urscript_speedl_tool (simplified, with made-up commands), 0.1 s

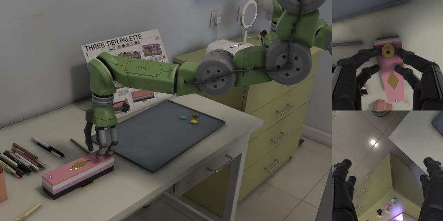R 442 491 1425, 0 100 0, -100 0 -2, 126, tips 18 -74 147, 18 74 147, -18 74 147, -18 -74 147. L -157 621 981, -5 100 -4, 60 0 -80, 29, tips 18 23 146, 18 -23 147, -18 -23 147, -18 22 146. Base. Camera 695, 3 44 90, 100 -6 0

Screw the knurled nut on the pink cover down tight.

right: speedl(in_tool([0.000, 0.000, 0.000, 0.00, 0.00, 0.00]), a=5)
right: rq_move(0)
right: set_thumb([0.000, 0.000, 0.000])
right: set_index([0.000, 0.000, 0.000])
right: set_middle([0.000, 0.000, 0.000])
right: set_ring([0.000, 0.000, 0.000])
left: speedl(in_tool([0.002, 0.044, 0.004, -0.15, 0.00, -2.11]), a=5)
left: rq_move(196)
left: set_thumb([0.000, 0.000, 0.000])
left: set_index([0.000, 0.000, 0.000])
left: set_middle([0.000, 0.000, 0.000])
left: set_ring([0.000, 0.000, 0.000])
set_base([0.000, 0.000, 0.00])
